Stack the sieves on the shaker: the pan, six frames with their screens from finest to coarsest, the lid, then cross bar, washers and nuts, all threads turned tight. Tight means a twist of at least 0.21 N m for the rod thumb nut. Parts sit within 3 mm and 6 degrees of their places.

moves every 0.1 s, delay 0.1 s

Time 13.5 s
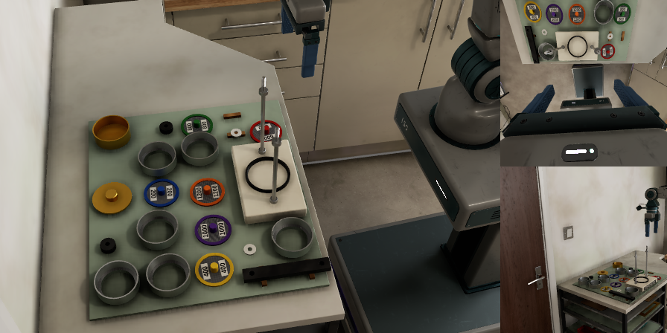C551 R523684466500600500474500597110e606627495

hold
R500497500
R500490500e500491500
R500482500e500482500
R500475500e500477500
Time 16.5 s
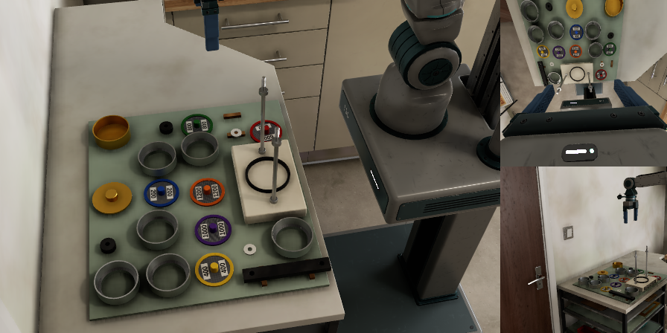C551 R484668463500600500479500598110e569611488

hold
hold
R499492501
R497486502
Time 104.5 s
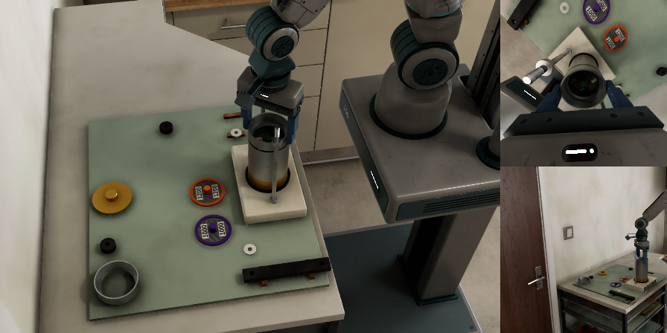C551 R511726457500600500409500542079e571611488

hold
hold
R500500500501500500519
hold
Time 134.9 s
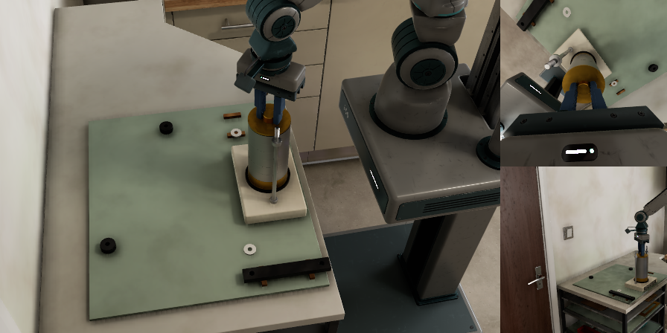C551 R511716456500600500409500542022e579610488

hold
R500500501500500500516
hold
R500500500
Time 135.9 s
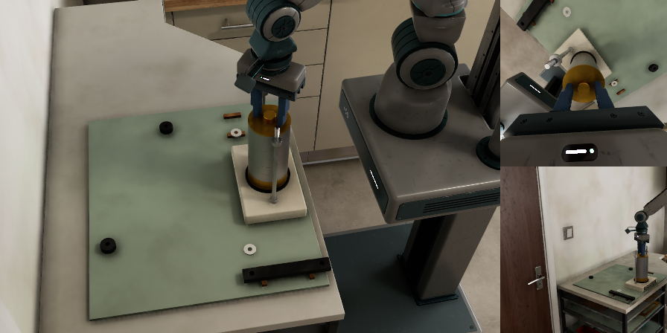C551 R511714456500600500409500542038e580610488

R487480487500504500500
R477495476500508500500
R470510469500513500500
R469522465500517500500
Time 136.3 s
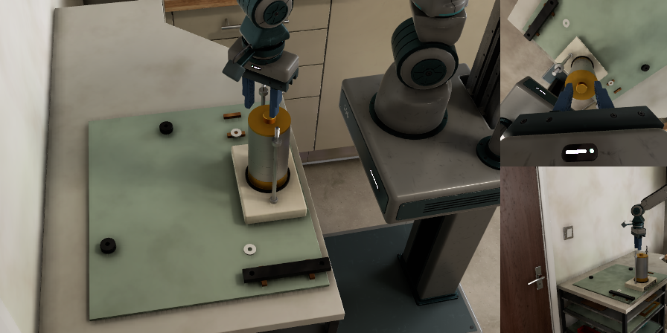C551 R506706451500600500412500547038e577610488

R473528465500519500500
R484530465500519500500
R494531465499519501500
R505532467499519501500
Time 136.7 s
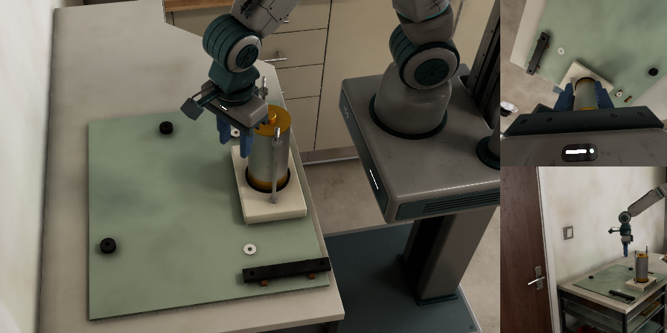C551 R496717436501600501427500568038e556615484

R513531469500520501500
R521531471500520500500
R525530472499520500500
R528531472499519500500
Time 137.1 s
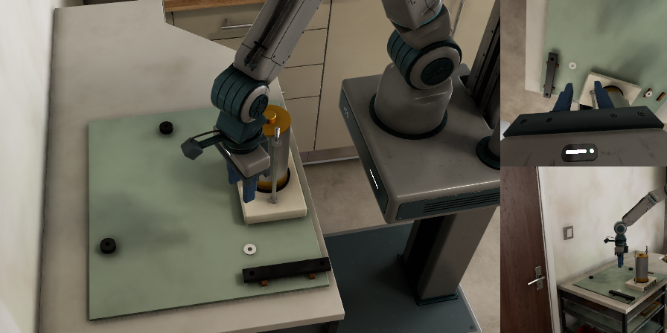C551 R501731423500600501449500586038e548619475

R529532470500519501500
R530533469500517500500
R528531470500514500500
R523525477500509500500
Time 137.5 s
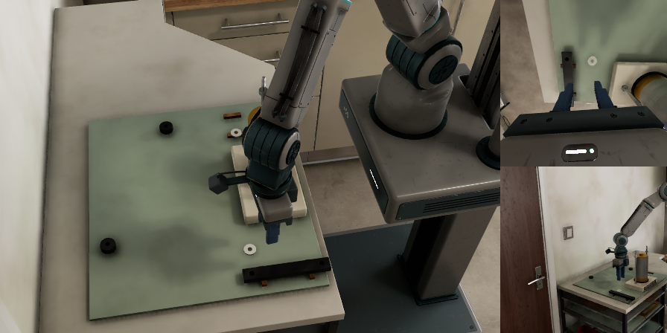C551 R513744411500600500474500597038e546623464

R516518484
R509509492499501500500
hold
hold
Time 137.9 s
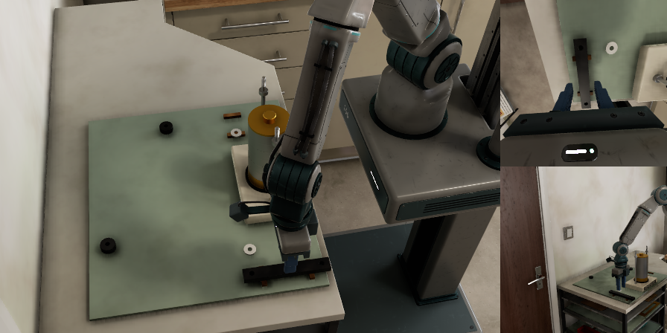C551 R521752403500600500482500598038e546627455

hold
R500512500e492506497
R500523501
R499526501
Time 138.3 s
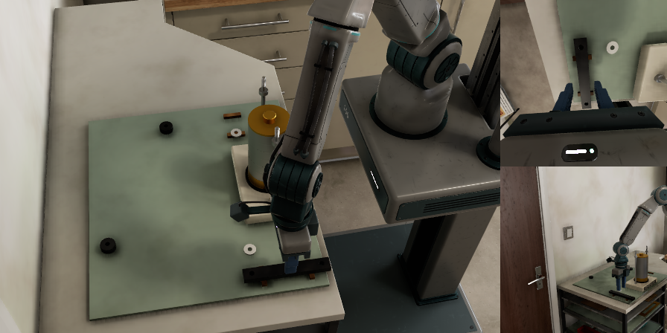C551 R521754403500600500482500598038e545628455

R499521500
R500512500
R500504500
hold
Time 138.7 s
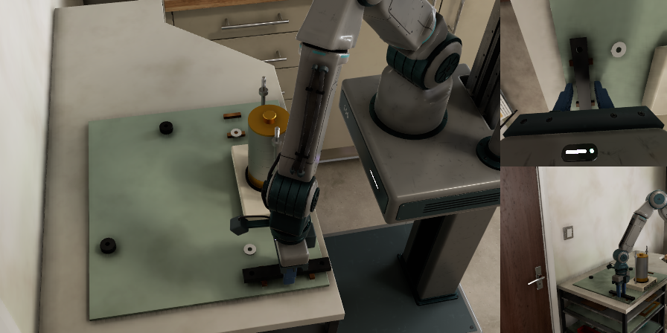C551 R520763404500600500482500598038e541632450

R500500500500500500461
R500500500
hold
hold
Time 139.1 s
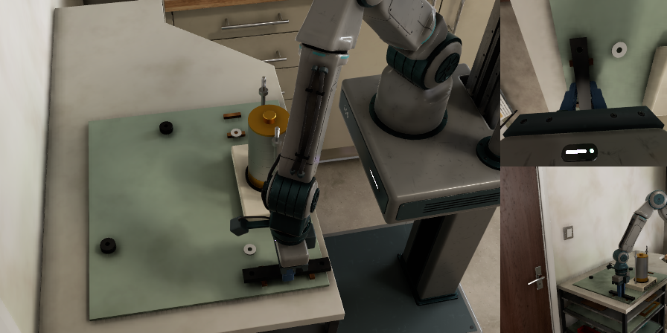C551 R520763404500600500482500598023e541632450

hold
hold
R500489500
R500477500
R500462501500497500500
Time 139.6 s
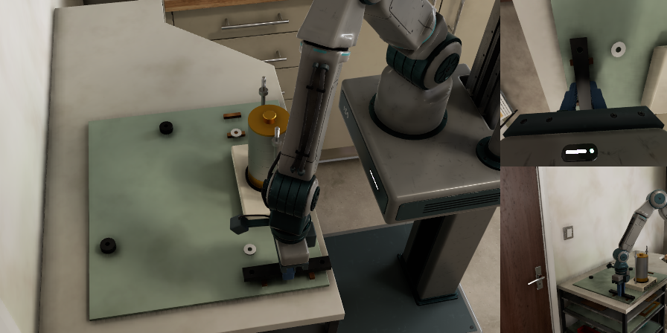C551 R520758403500600500482500598023e543630453

R500453501500493500500
R500450500500487500500
R501453500500483500500
R500456500501481500500
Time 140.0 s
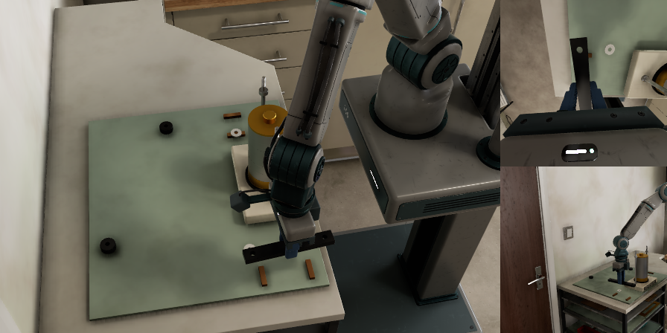C551 R520741404500600500469500595023e548623461

R500459500501481500500
R500462500500481500500
R500464500500481500500
R500465502500481500500
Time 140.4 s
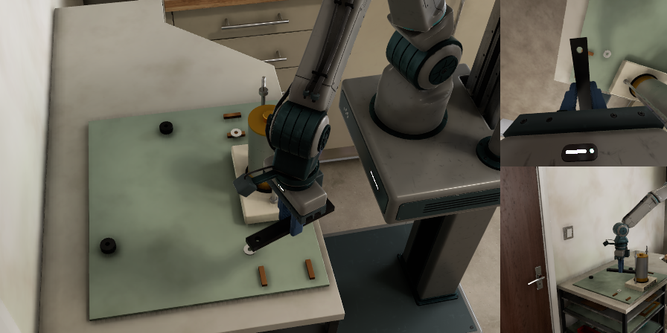C551 R520724404500600500444500583023e554618469

R499467504500481500500
R499469508500481499500
R498470512501481499500
R497474518501482500500
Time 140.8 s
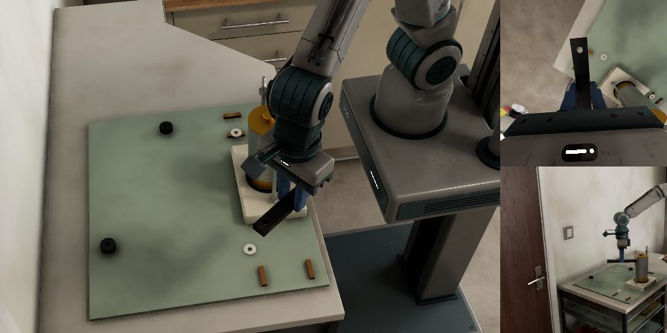C551 R520709407500600500421500562023e561614476

R497478523500482500500
R496484528500481500500
R495488530500481500500
R495492532500481500500
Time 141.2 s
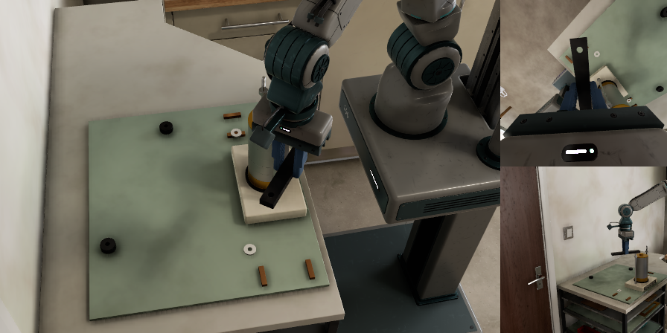C551 R518701417500600500408500538023e570611482

R495494534500481500500
R495495536501481500500
R495495537501481500500
R494495539500481500500
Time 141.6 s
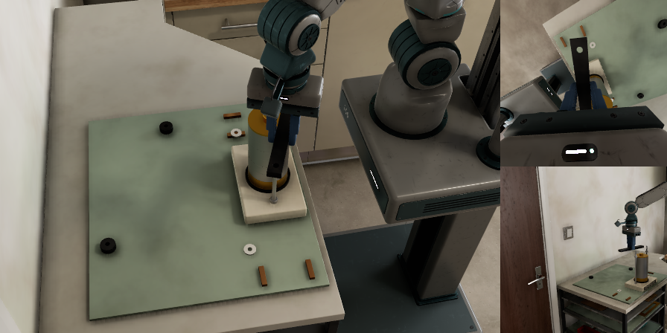C551 R516699430500600500401500515023e576610485

R494495541500481500500
R493496545501482500500
R493498545501484500500
R495504535500490500500
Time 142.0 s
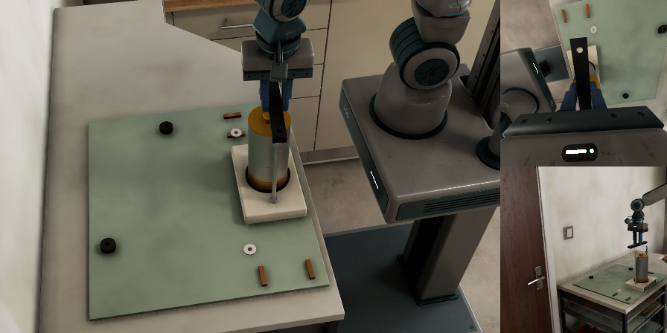C551 R513698448500600500401500488023e585609488

R497508523
R498506511
hold
R500500500
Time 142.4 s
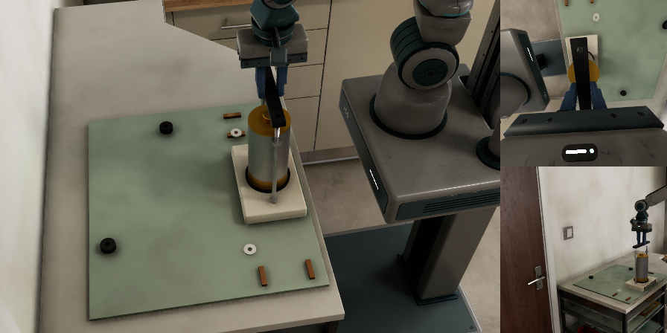C551 R511700456500600500402500482023e587609489

hold
R500501500
R500507500
R501513500
R501514500
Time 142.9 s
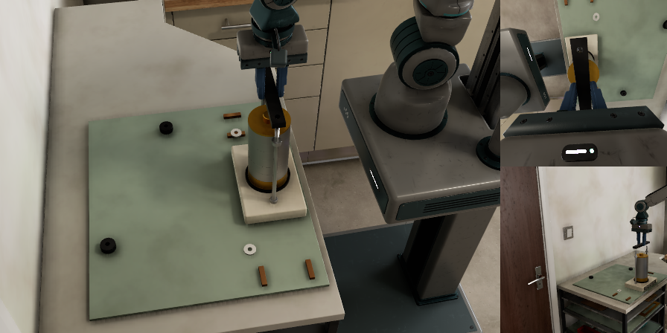C551 R511701456500600500402500482023e587609489

R500511500
R500510500
R500510500
R500510500
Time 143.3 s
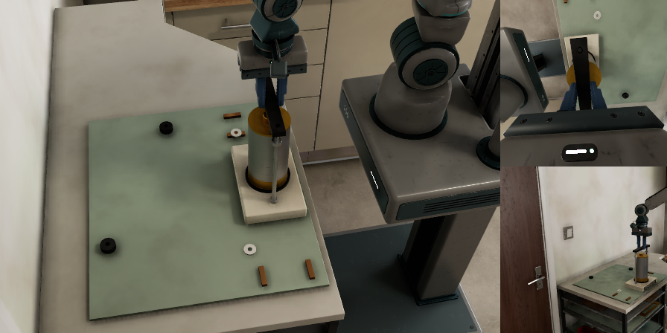C551 R512706456500600500402500482023e584609489

R500509500
R500509500
R500509500
hold
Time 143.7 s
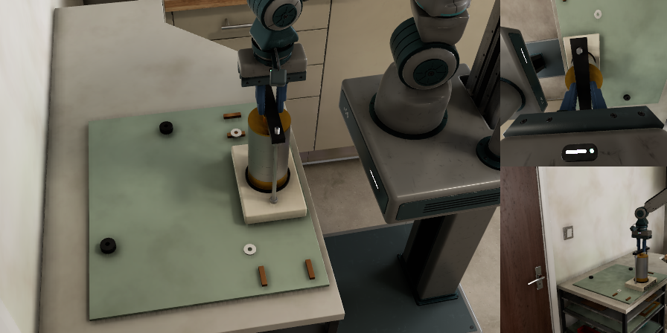C551 R512710456500600500402500482023e582609489

hold
hold
R500500500500500500516
hold
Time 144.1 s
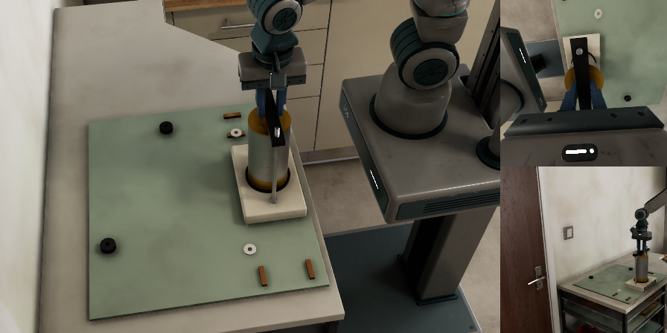C551 R512712456500600500402500482028e582609489

hold
hold
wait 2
R500489501
R499478502
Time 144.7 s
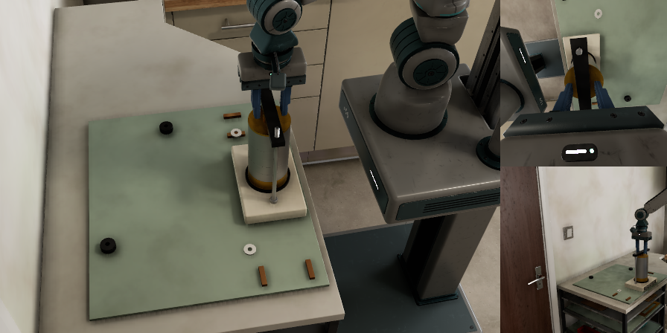C551 R512712456500600500402500482039e581609488

R496471510500504500500
R491472519500508500500
R486480529500513500500
R484490534500517499500
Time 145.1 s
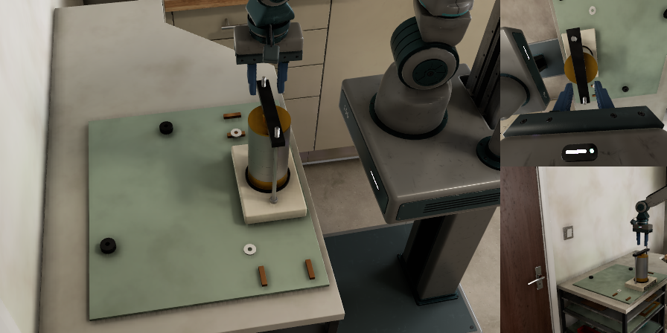C551 R508700463499600500400499493039e587609489

R484499535500519499500
R484503533500520500500
R485506531501520500500
R487508529501519500500
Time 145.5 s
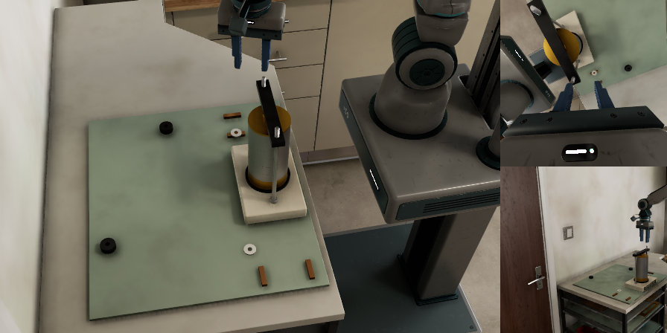C551 R502700476500600499402500518039e584609490

R488511526500519500500
R489514524500519501500
R490518520500519501500
R492523517501519500500
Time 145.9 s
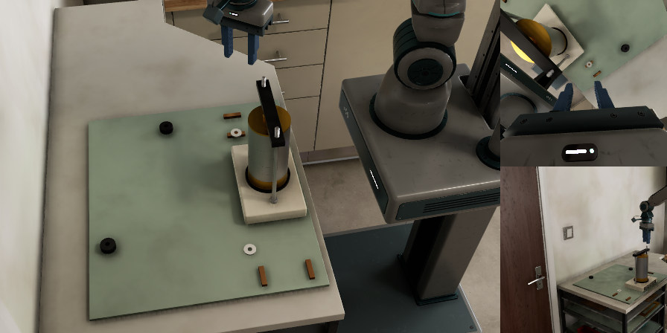C551 R496706487500600500412500547039e576610492

R494526512500520500500
R496528509500520500500
R498529505500519500500
R499531502500519500500
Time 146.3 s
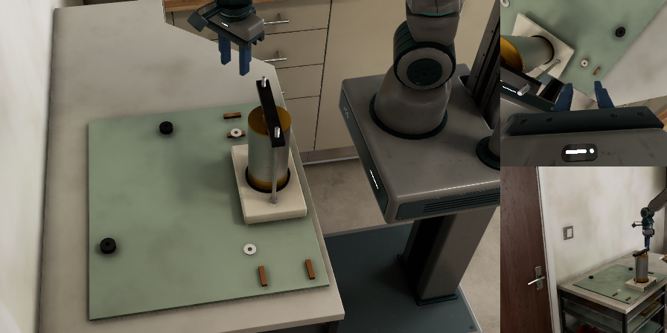C551 R494718491500600500429500570039e568611493

R499532500500519500500
R500533500500519500500
R500534500500519500500e477507505
R500537500500519500500e474508505
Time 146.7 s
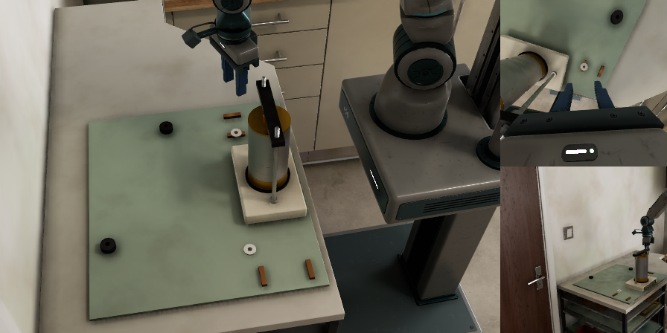C551 R494732491500600500451500587039e559613494

R500540500500519501500e470510504
R500542500500517501500e468512501
R500536500500511500500e471513500
R500527500500505500500e477511500
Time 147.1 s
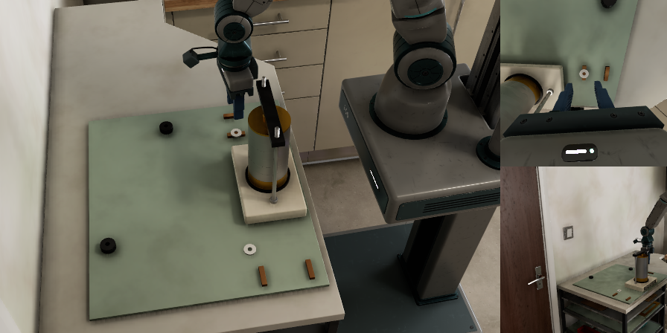C551 R494747492500600500472500596039e549617495

R500514500e488506500
Re496502500
R500500500
hold
R500502500
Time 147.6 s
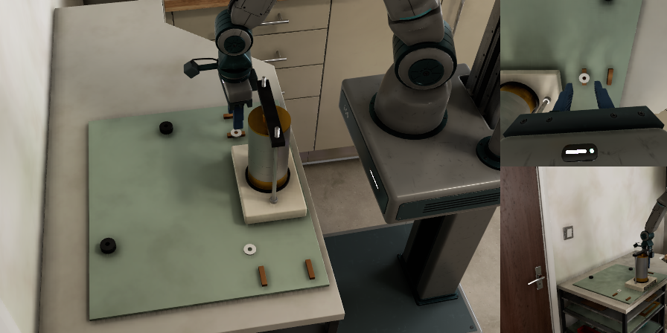C551 R494752492500600500474500597039e543620495

R500512501
R500523501
R500527501
R500523500
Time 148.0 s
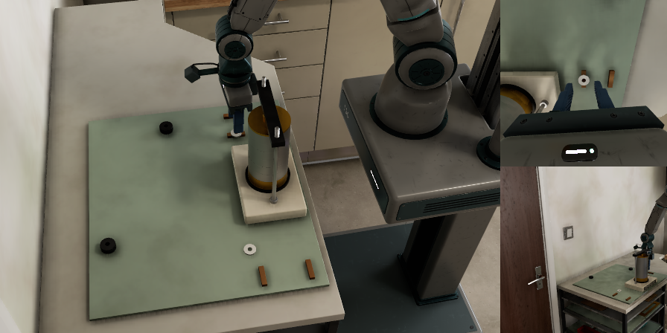C551 R494757492500600500474500597039e539622495

R501513500
hold
hold
R500500500500500500461
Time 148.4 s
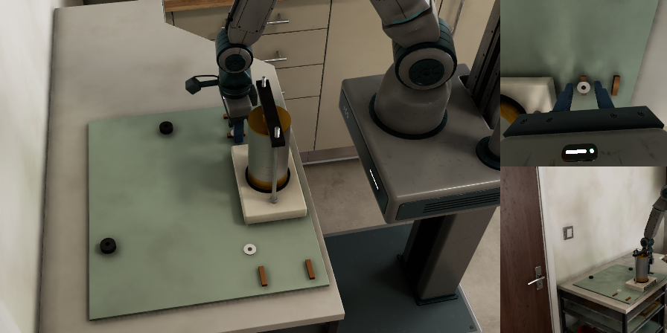C551 R494763492500600500474500597039e533625495

hold
hold
hold
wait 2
R500489500
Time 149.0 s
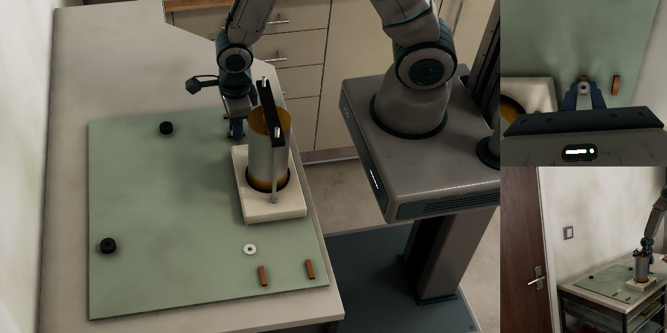C551 R494763492500600500474500597022e533625495

R500477500
R500463500
R500453500
R500447500
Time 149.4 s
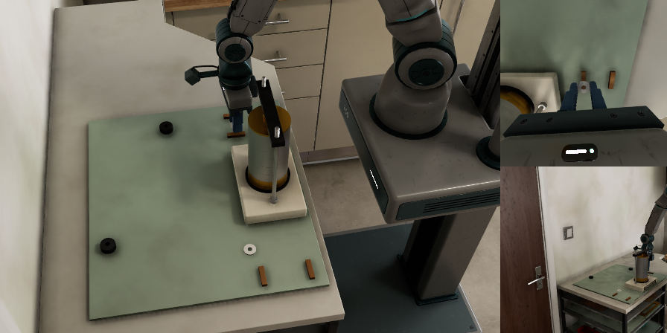C551 R494755492500600500474500597022e541621495

R501446500
R501445500
R501445499
R504446494
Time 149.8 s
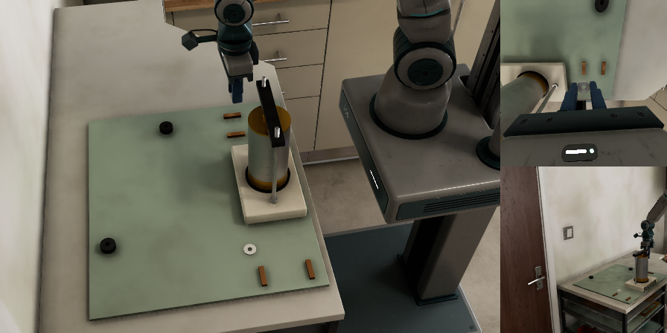C551 R494732492500600500474500597022e559613494

R508448488
R514452481
R518457475
R522463470
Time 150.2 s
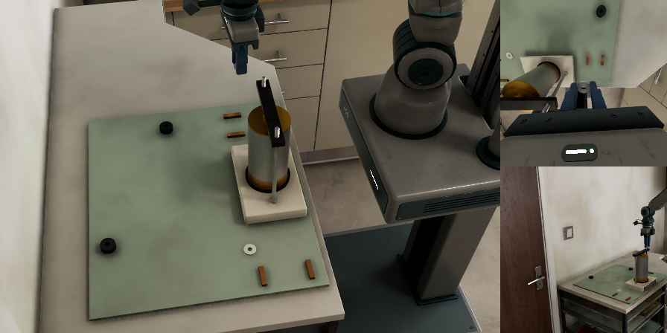C551 R499708486499600500474500597022e580609491

R523470468
R519478474
R513485481
R506492490500500499500
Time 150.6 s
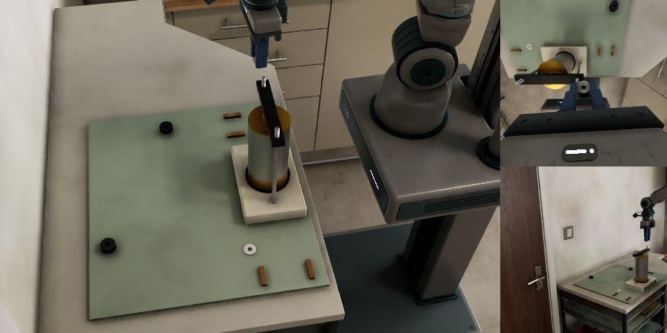C551 R508696474500600500474500597022e591609490

hold
R500500500
hold
R500502500
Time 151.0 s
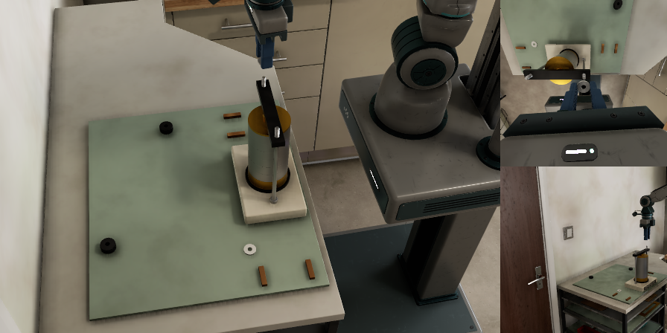C551 R509695473500600500474500597022e591609490

R500508500
R499516500
R499521501
R499521501
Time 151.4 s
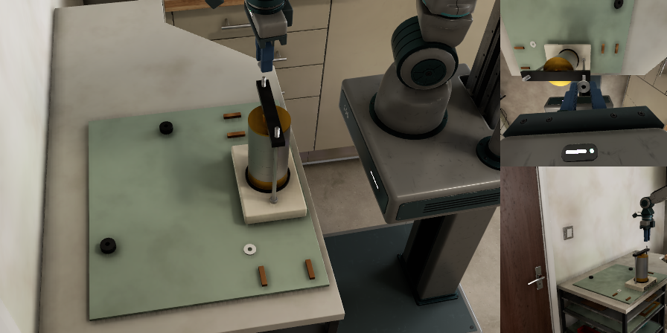C551 R508699473501600500474500597022e588609490

R500517501
R500513500
R500510500
R500511500
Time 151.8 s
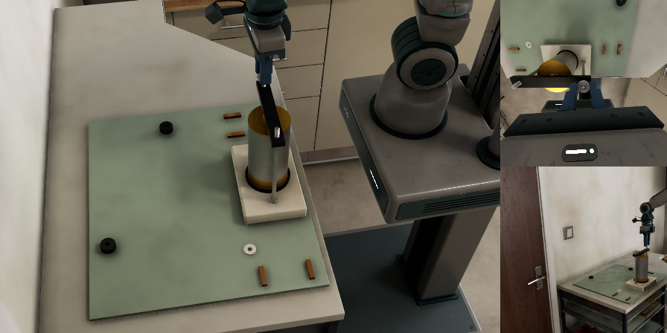C551 R508706473500600500474500597022e586609490

R499509500
R500508500
hold
R500502500
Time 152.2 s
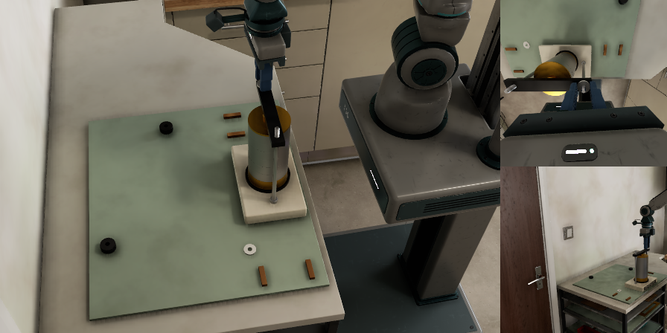C551 R508710473500600500474500597022e584609490

hold
hold
R500501500500500500517
hold
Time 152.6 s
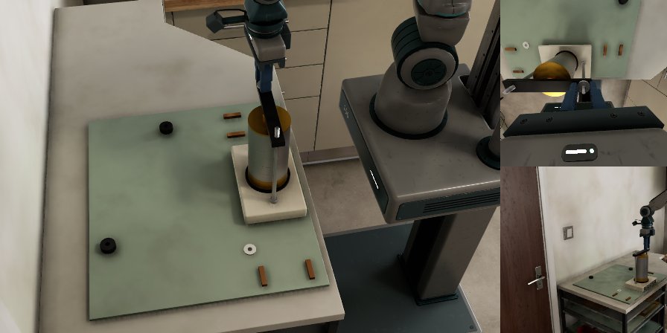C551 R508710473500600500474500597039e584609490

hold
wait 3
R499490500
R496481500
R484481498
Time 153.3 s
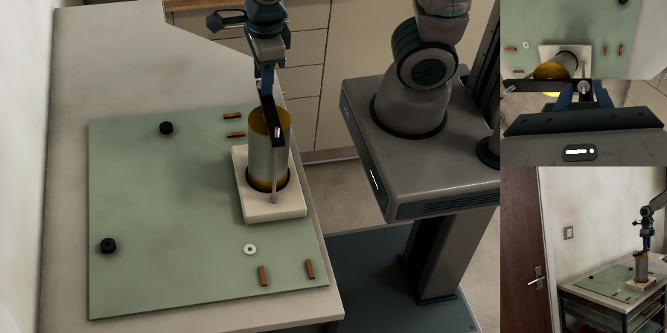C551 R508708473500600500474500597039e585609490

R472487495
R466498489
R470507482
R481517471
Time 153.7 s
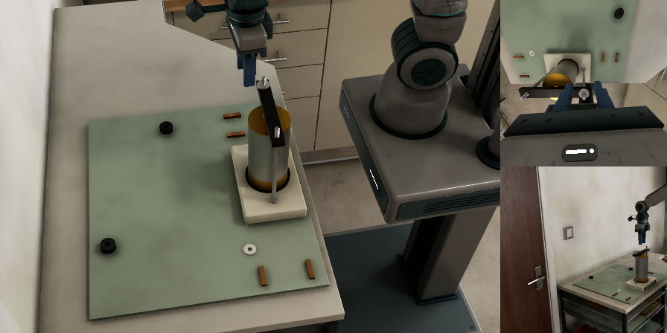C551 R499703471500600500474500597039e578610490

R492525462
R501530456
R506531456
R509532456
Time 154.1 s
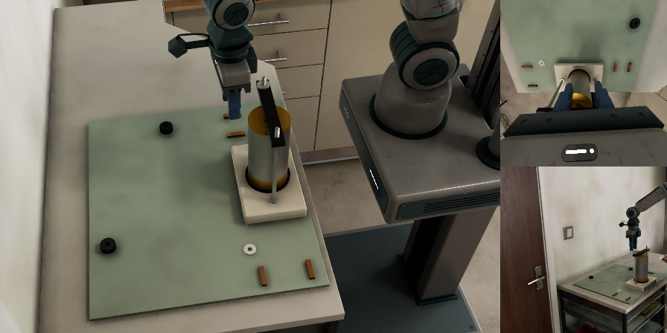C551 R494713456500600500474500597039e565612487

R509532456
R509531456
R509531456
R509533457
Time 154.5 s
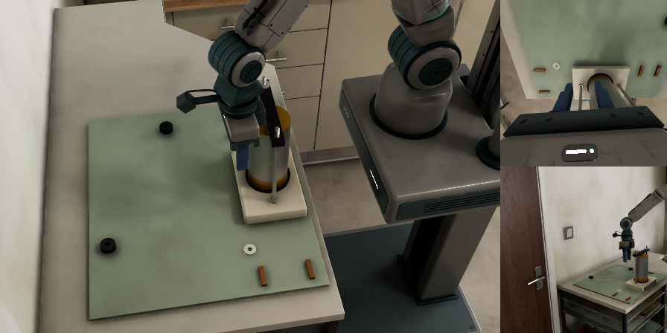C551 R499728435500600501474500597039e552617478

R508535459
R507538466
R505540474
R503535485e479517483
